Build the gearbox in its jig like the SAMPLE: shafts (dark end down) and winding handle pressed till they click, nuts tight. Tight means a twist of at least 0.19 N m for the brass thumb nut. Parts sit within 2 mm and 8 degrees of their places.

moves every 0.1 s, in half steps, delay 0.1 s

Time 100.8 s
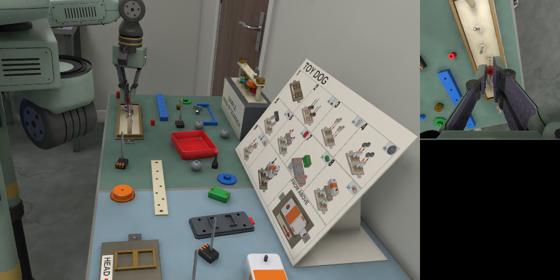C527 R451606508497600497400498508009e368559481

R500528498
R500524500
R500522500
R500518500
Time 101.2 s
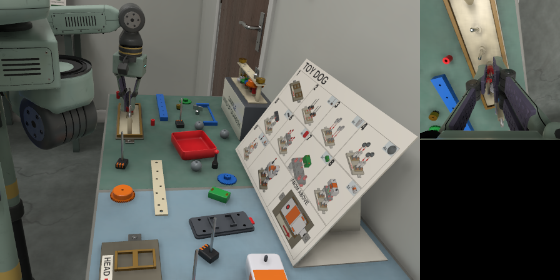C527 R451612508497600497400498507009e368562482

R500514500
R500508500
hold
hold
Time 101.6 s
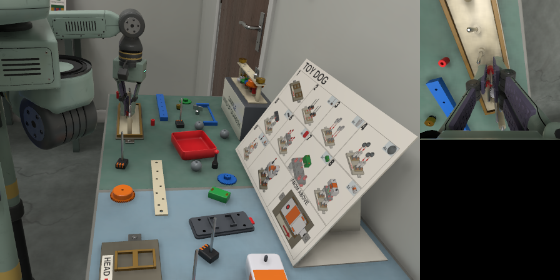C527 R451615508497600497400498508009e368563482

R500500500500502500510
R500500500500502500508
hold
hold
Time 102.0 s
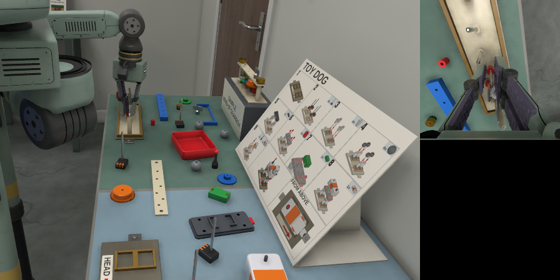C527 R451615508497600497400498508017e368563482

R500498500
R500480500
R500460500
R504446500
